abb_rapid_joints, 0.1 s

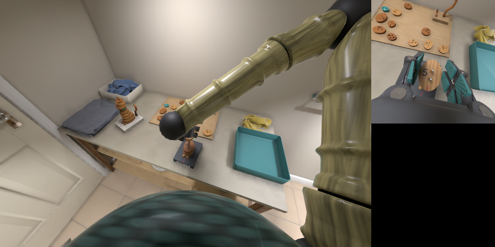R joints 123 17 67 139 75 88 140, 520 11 202, 60 -21 -77, -33 -94 0, 52. Torso joints 608. Base. Head 4 46. Camera 130 5 657, 69 5 -72, 7 -100 0
MoveAbsJ [122.9,16.7,66.9,139.0,74.9,88.2,140.1], vmax, fine, tool0;
g_MoveTo 52.5;
Set_torso [608.0];
Set_base [0.0,0.0,0.0];
Set_head [4.0,46.5];

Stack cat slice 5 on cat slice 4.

MoveAbsJ [120.5,15.5,65.1,139.1,71.7,88.4,142.2], vmax, fine, tool0;
g_MoveTo 42.8;
